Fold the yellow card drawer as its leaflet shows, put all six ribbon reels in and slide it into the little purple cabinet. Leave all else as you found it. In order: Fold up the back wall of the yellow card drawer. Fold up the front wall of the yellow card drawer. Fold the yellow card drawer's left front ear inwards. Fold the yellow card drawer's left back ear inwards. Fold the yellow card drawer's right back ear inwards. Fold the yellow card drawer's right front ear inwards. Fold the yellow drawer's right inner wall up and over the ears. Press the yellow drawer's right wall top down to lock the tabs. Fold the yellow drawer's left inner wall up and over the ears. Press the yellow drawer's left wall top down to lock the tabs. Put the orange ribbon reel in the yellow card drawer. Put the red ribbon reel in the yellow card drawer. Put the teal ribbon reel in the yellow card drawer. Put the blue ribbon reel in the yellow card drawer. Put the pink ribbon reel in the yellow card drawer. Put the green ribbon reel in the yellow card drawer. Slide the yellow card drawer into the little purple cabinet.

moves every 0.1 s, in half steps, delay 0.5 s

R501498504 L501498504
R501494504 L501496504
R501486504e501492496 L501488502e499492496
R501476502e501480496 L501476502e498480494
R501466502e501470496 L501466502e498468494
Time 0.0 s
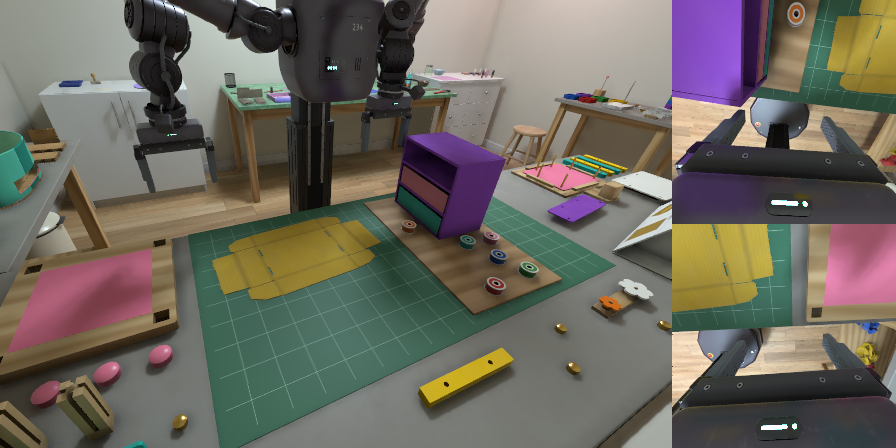C534 R427577399500600500412500453110e394480460 L539570452500600500412500453110e574451503

R499458504e501462498 L501458504e497462497
R499448504e502458499 L501450504e499456502
R501450504e501460498 L501452504e498458501
R501452504e501460498 L501454502e498460499
R501460504e501464496 L501460502e499462496
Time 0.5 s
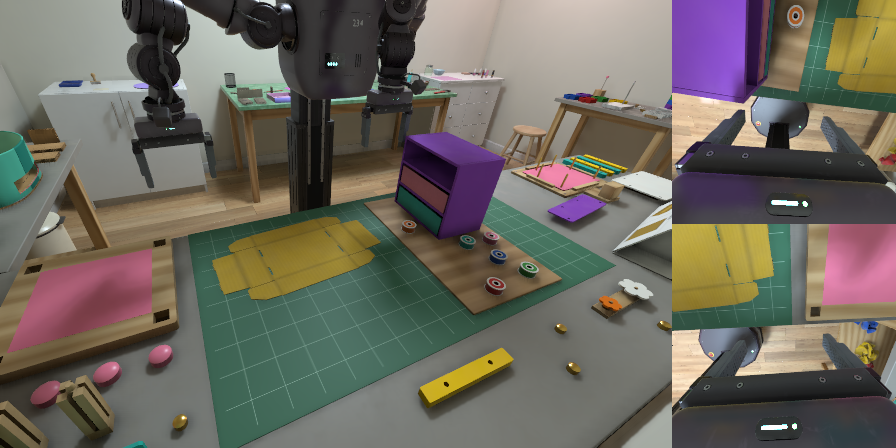C534 R427574399500600500412500453110e394478460 L539566452500600500412500453110e574448503

R501460504e501464496 L501460502e499462496
R499458504e501462496 L501458504e499462496
R499454504e501460498 L501456504e498460499
R501458504e501464496 L501460504e497462497
R501462504e500466494 L501464504e498464494
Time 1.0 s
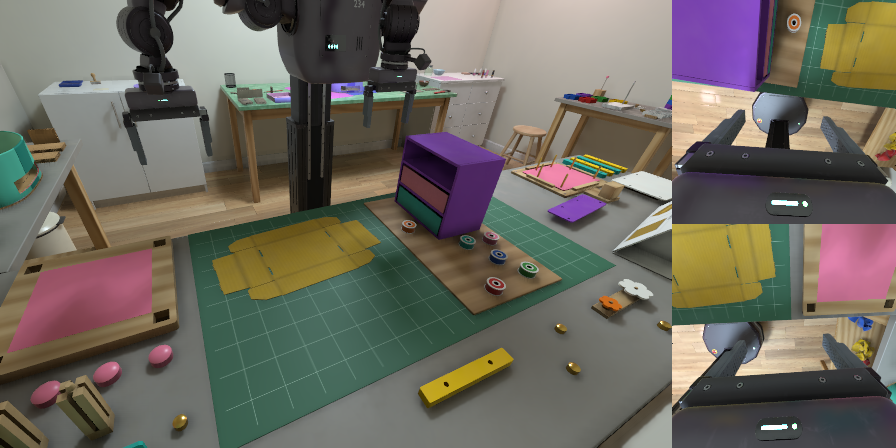C534 R427561399500600500412500453110e394466461 L539553452500600500412500453110e574437504

R501460502e501464496 L501462502e498464494
R501458502e501462496 L501458502e497462497
R499458504e501462496 L501458502e497462497
R500458506e501464496 L501460504e499462496
R501458504e501464496 L501458504e499462496
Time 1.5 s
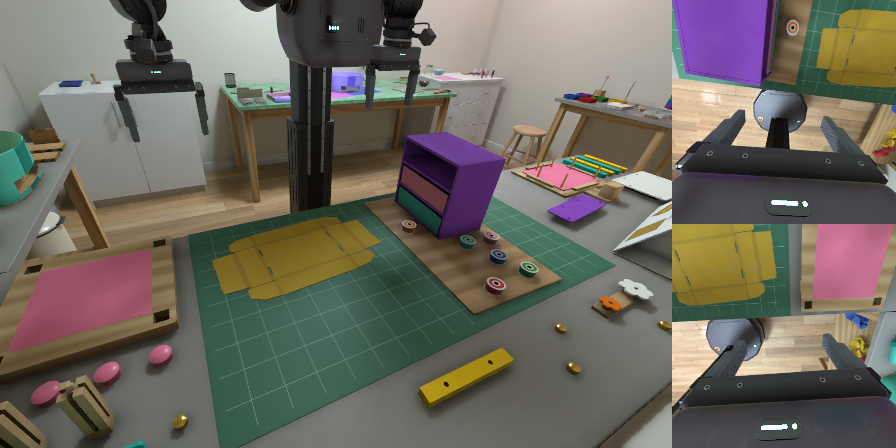C534 R427550399500600500412500453110e394455461 L539542452500600500412500453110e574425504

R501458504e501462496 L501458504e499462496
R501458504e501462496 L501460502e498462494
R501458504e501462496 L501460502e497462495
R501462504e500466494 L501464504e497464495
R499472504e500470492 L501472504e497468490
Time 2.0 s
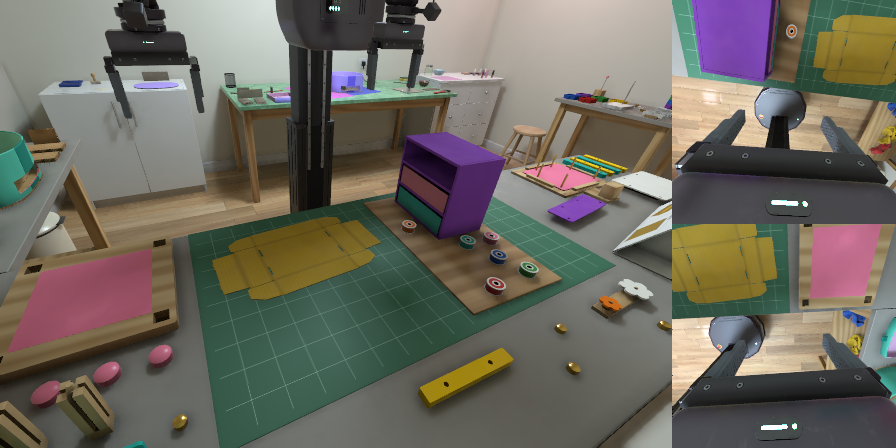C534 R427539399500600500412500453110e394444461 L539532452500600500412500453110e574415504

R499482504e500480494 L501482504e497480490
Le498494494
hold
hold
hold
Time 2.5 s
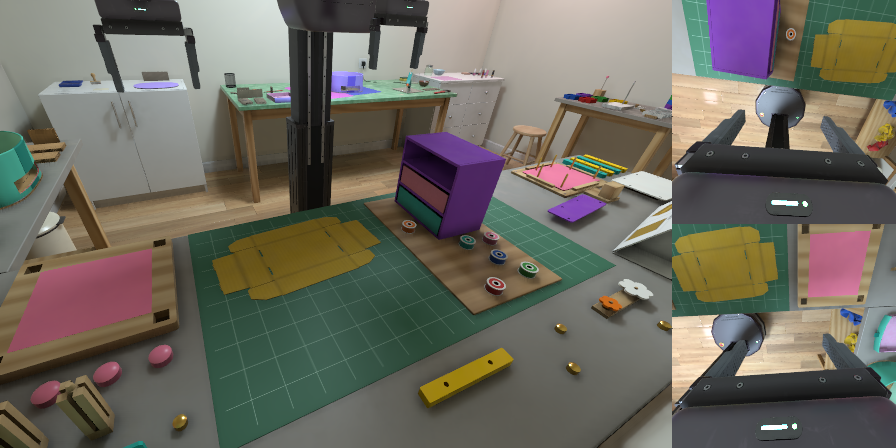C534 R427528399500600500412500453110e394433460 L539521452500600500412500453110e574404504

R501496504
B500499500
B502495500
B505488501
B509480501
B512473501
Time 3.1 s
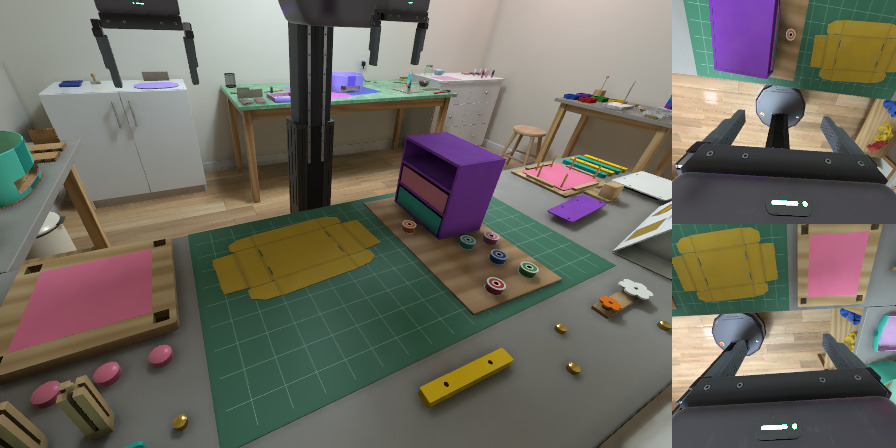C534 R427527399500600500412500453110e394430460 L539520452500600500412500453110e574401503

B515466502
B517461503
B519456503
B520453502
B521450502
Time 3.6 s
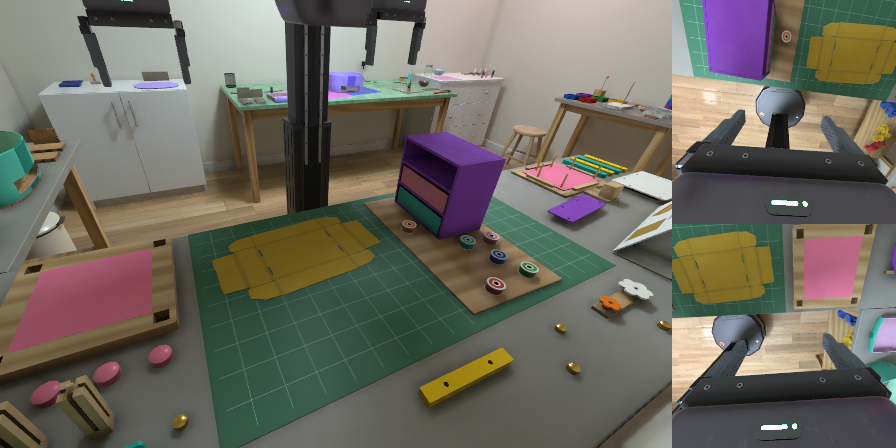C534 R424527394500600500412500453110e391430456 L536520448500600500412500453110e571401499

B522449503
B523448503
B523449503
B522450503
B520453503
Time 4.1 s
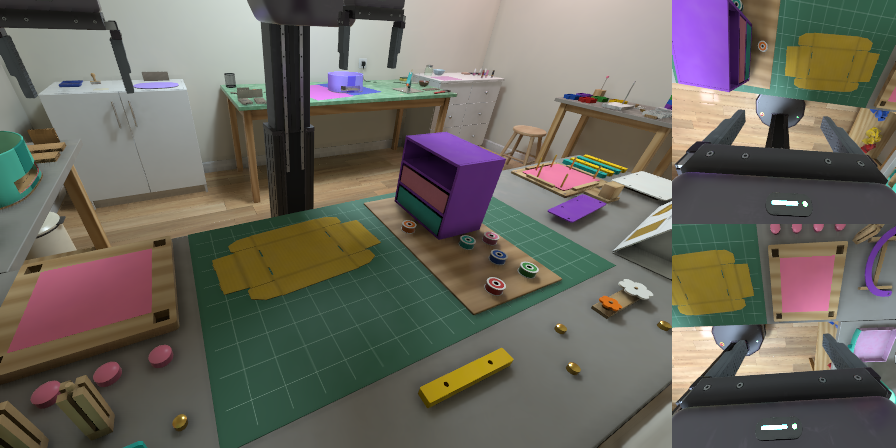C534 R408527373500600500412500452110e377430436 L520520427500600500412500452110e556401481

B518457502
B516462502
B514467502
B512473501
B509481501
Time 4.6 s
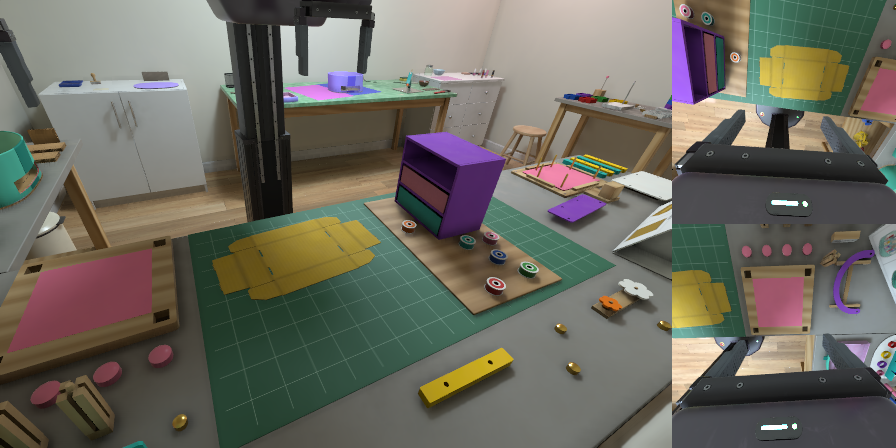C534 R391528347500600501413500451110e359430410 L502520403500600500413500451110e538401457

B505488501
hold
hold
hold
hold
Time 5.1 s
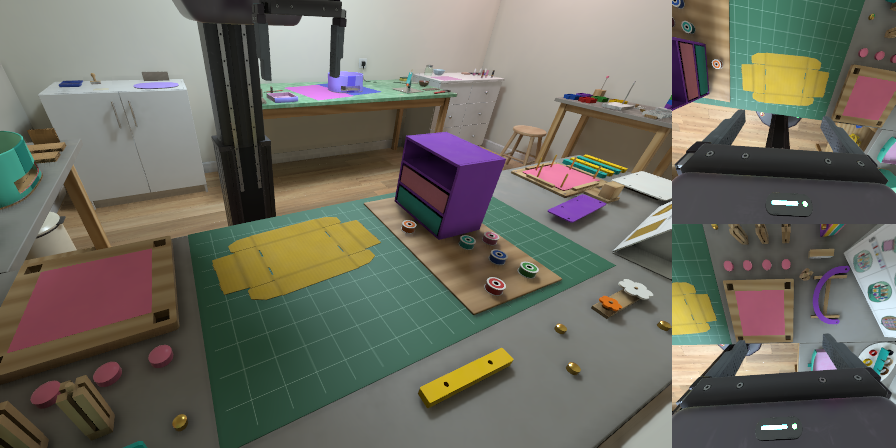C534 R380527331500600501413500451110e346430393 L491520388500600500413500450110e525401441

hold
hold
hold
hold
hold
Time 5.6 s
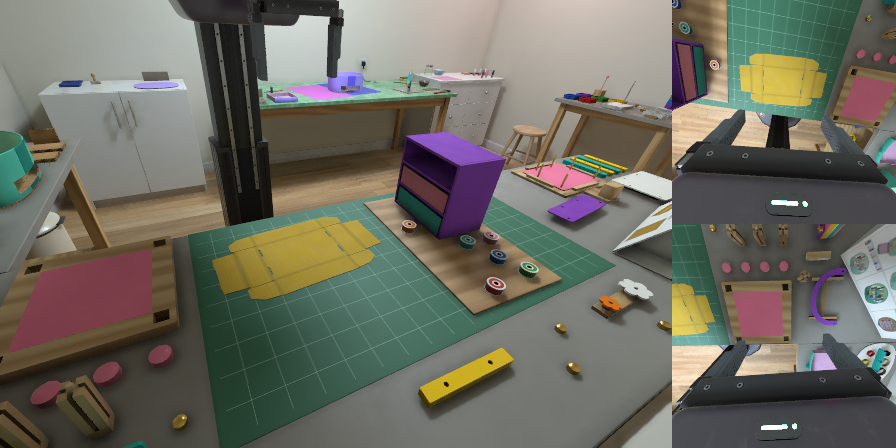C534 R379527330500600500413500450110e344430390 L490520387500600500413500450110e523401439

hold
R522510513497494490483 L501516510507470502479
R544526517495488481462 L499536511514438505460
R557538520493484475500 L497544511516426506460
R566542522493482473460 L497542511516426506460
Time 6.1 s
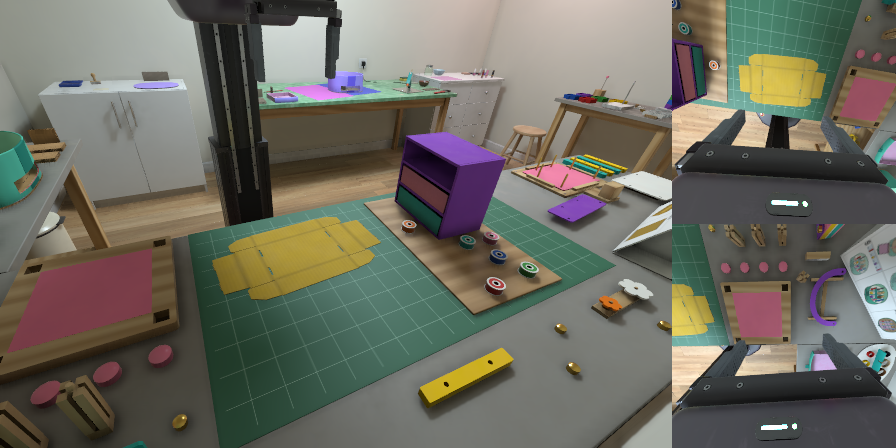C534 R379527329500600501413500450110e344430390 L490520386500600500413500450110e523401438

R573542526492482471460 L497540513516426506500
R576542529493482473460 L498540515516426506460
R576542529493482475460 L495540514518428506460
R576544527493482475460 L495540512518428506460
R575544525494482477461 L494540510520426505460
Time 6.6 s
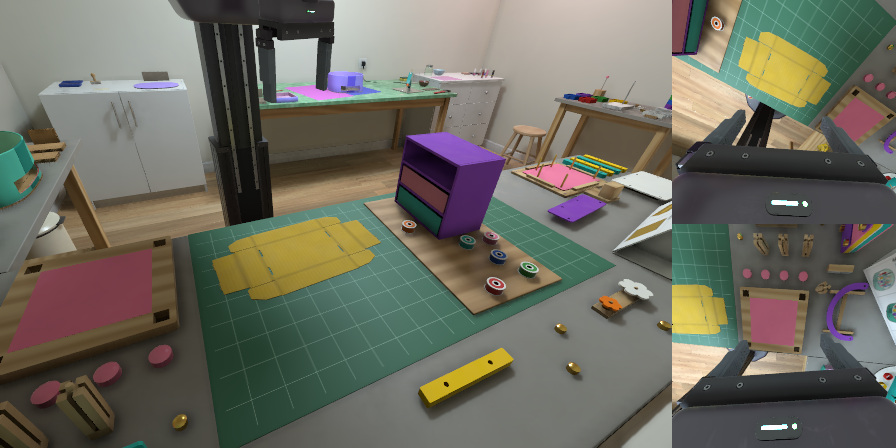C534 R389534332515599497419511442097e342433392 L489527388494599509443505418102e528408433

R575544525493482481469 L496540507519426503460
R575542525493482483500 L494540508519428503460e534556497
R575540525493482483500 L494538508522428504462e533556501
R575540523492482486500 L496538507522428504500
R577540523493482488500 L495538505522428504500
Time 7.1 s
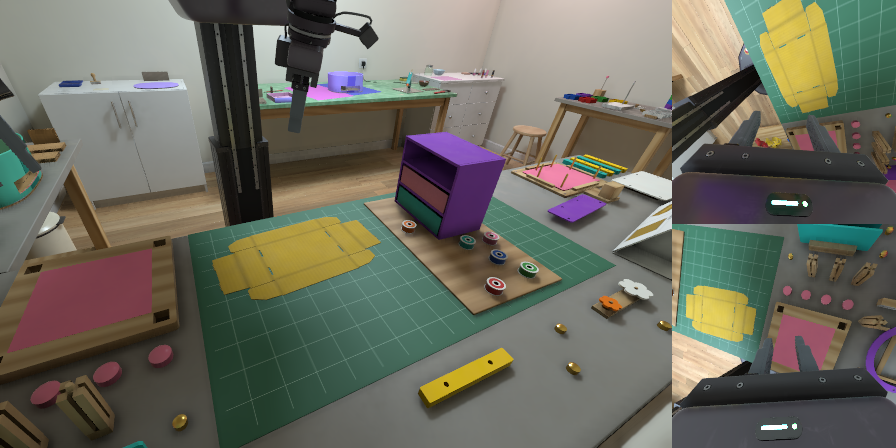C534 R409546339539592496435524428025e340441391 L488539391480596518508520402059e540423427

R577540523493480489500 L495538505524428504500
R574542522494480491500 L495538505526428503500
R574542522494480493500 L497540503526428503500
R576540521495478495500 L496540501524428506500
R578536521493474496500 L497538503524430506500e525556524
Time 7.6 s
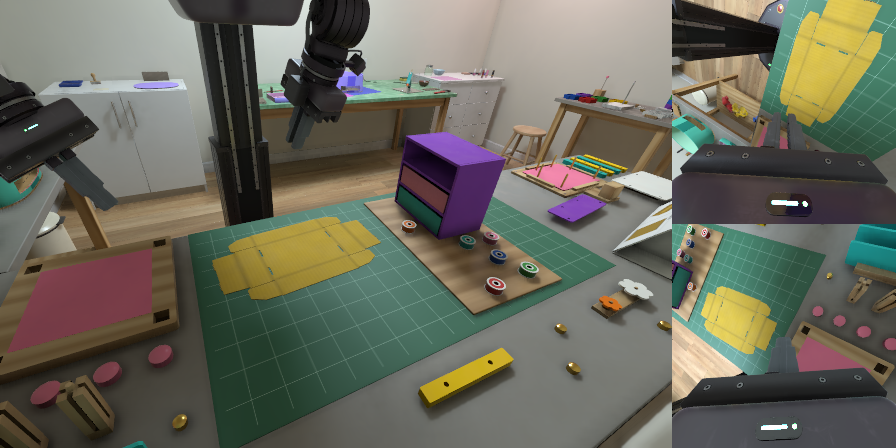C534 R430558344553585498453528417000e341458385 L487550392464592518566539436002e550439427

R578534522491472498500 L499538502526430505500e518552522
R577532525491470498500 L498538501528430505500
R579530524491470498500 L498540501528430505500
R578528522492468500500 L498538501527430507500
R578528522491468498500 L501538502529430507500
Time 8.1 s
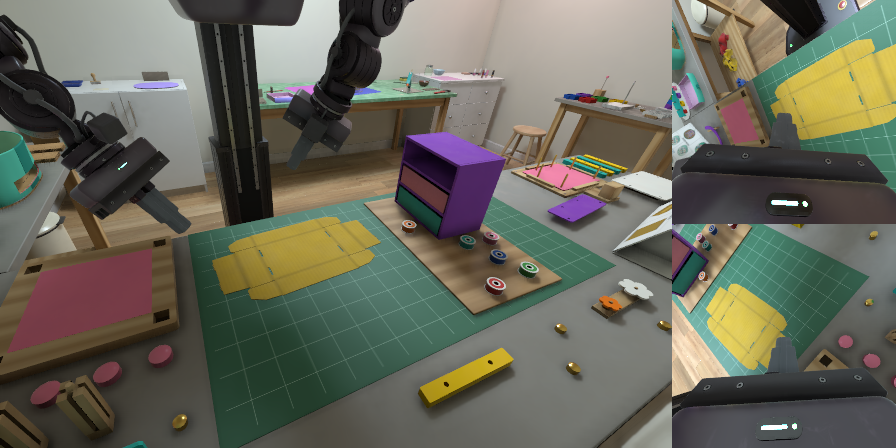C534 R451570349559581505473526407000e349483381 L485561392450586510587550502000e559456433

R579528524491468496500 L502540501529430507500
R578528527489468497500 L502538499529430507500e503544528
R577528525487466497500 L500538500529430509500e501540527
R575528525487468497500 L500538500527430509500
R572526522489470497500 L502540501528430511500
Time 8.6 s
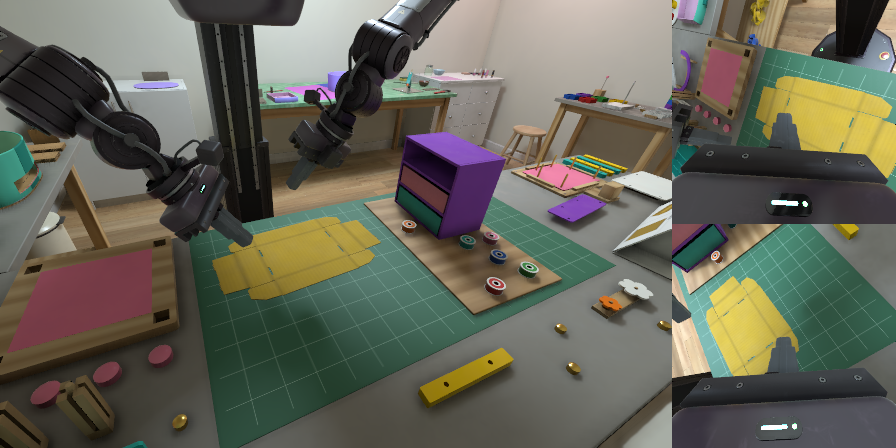C534 R473579354557581516502519402000e367500375 L485572392444582497560544567000e564471441

R564522522489472497500 L504538501528430511500
R553518519489476497500 L502536501528434511500
R540514516491482496500 L502532501525440510500
R523506510495490497500 L501520502514460507500e494518510
R509500504498496499500 L499508502505484503500e498504501
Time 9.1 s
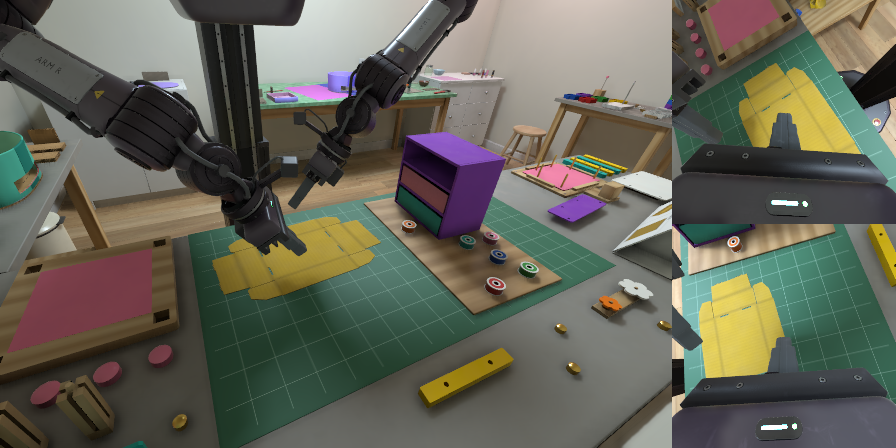C534 R495588360553581525533508406000e390508370 L485583391445581482500522598000e565484450

R501500502 L498500501502496499500
hold
hold
hold
hold
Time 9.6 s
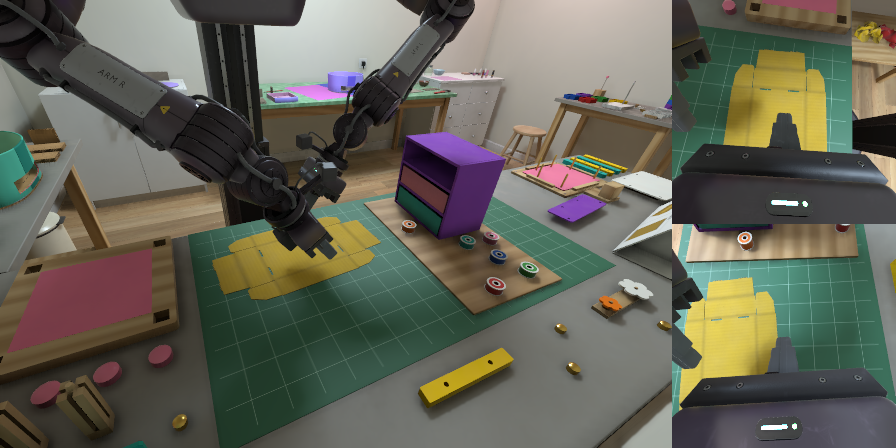C534 R507592364550582528549500413000e406509369 L487592391450582472451500587000e564494457

hold
R497498503
R497496503 L497498503
hold
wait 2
R501522502 L502528501
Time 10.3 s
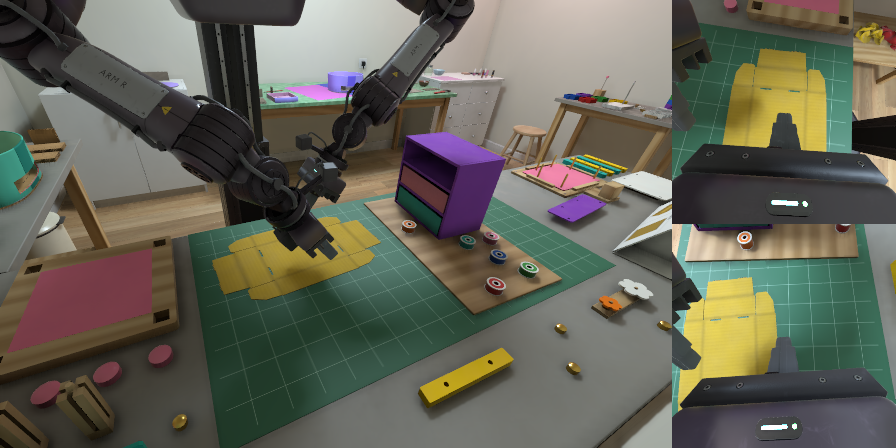C534 R507592364550582528549500413000e406509369 L487592391450582472451500587000e564494457

R502544501 L505556503
R503556503 L505568503
R502554501 L505568503
R501546504 L503558503
R499532504 L499542502
R499520502 L498522501
